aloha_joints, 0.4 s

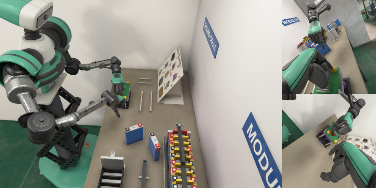R joints 70 54 -87 109 92 -45 -55, 428 -83 932, 25 3 -97, -12 99 0, 39, tips 15 9 124, 15 84 126, 6 44 74, -10 40 66, -22 39 60. L joints 2 14 -2 110 69 -85 -59, 380 87 911, 1 -37 -93, -24 90 -36, 0, tips 21 -44 80, 17 -48 125, 6 -44 74, -10 -41 66, -22 -39 60. Torso joints 337. Base. Camera 594 -916 1785, -4 76 -65, 100 6 1
[0.030, 0.246, -0.043, 1.928, 1.208, -1.487, -1.038, 0.00, 0.021, -0.044, 0.080, 0.017, -0.048, 0.125, 0.006, -0.044, 0.074, -0.010, -0.041, 0.066, -0.022, -0.039, 0.060, 1.225, 0.948, -1.514, 1.908, 1.614, -0.785, -0.961, 0.41, 0.015, 0.009, 0.124, 0.015, 0.084, 0.126, 0.006, 0.044, 0.074, -0.010, 0.040, 0.066, -0.022, 0.039, 0.060, 0.337, 0.000, 0.000, 0.000]

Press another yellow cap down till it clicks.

[0.032, 0.248, -0.046, 1.929, 1.201, -1.489, -1.033, 0.00, 0.021, -0.045, 0.081, 0.018, -0.044, 0.123, 0.006, -0.044, 0.074, -0.010, -0.040, 0.067, -0.022, -0.039, 0.060, 1.225, 0.948, -1.514, 1.907, 1.614, -0.785, -0.961, 0.41, 0.015, 0.009, 0.124, 0.015, 0.084, 0.126, 0.006, 0.044, 0.074, -0.010, 0.040, 0.065, -0.021, 0.039, 0.060, 0.337, 0.000, 0.000, 0.000]
